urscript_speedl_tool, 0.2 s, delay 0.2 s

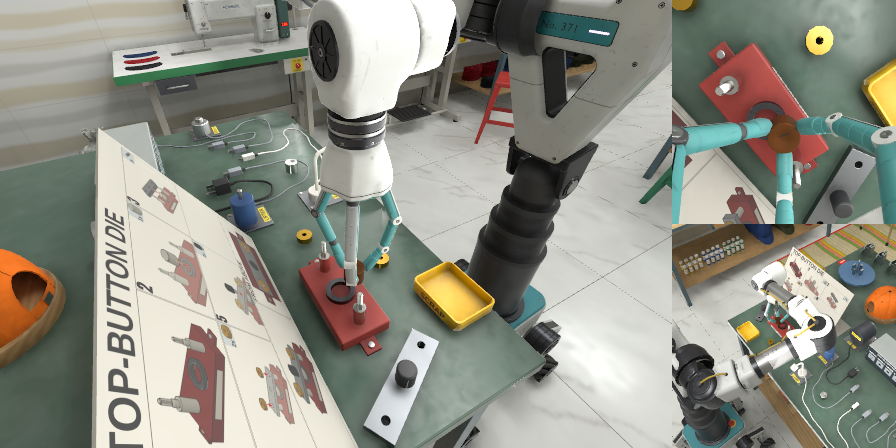R 18 366 328, 0 100 -1, 79 -1 -61, 24, tips 0 -19 198, 16 9 199, -15 9 199. Base. Camera 444, -1 65 76, 100 2 0

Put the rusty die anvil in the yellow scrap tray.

speedl(in_tool([0.156, 0.154, 0.037, 0.03, -0.01, 0.48]), a=5)
rq_move(242)
set_thumb([0.000, 0.000, 0.000])
set_index([0.000, 0.000, 0.000])
set_middle([0.000, 0.000, 0.000])
set_base([0.000, 0.000, 0.00])
